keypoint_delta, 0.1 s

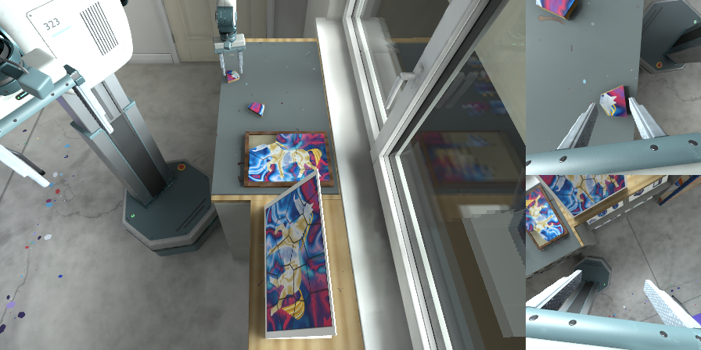R -334 443 302, 0 100 0, -58 0 -81, 128. L -139 958 1094, 0 100 0, -98 0 -18, 65. Base. Camera 1004, 0 87 50, 100 0 0

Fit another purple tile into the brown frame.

R500500500 L501507500 B500500500
